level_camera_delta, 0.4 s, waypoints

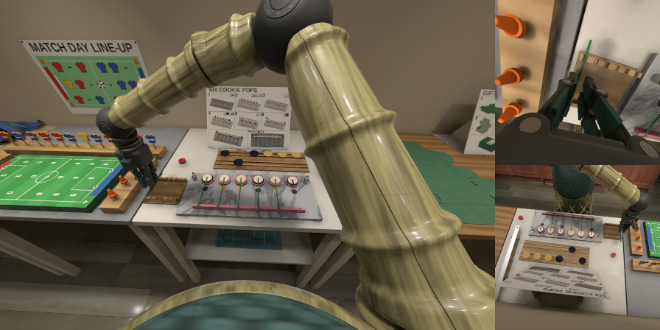R -361 441 423, 0 100 1, 100 0 -5, 13. Camera 502, 0 65 76, 100 0 0

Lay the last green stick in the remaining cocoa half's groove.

R499526504500500500496
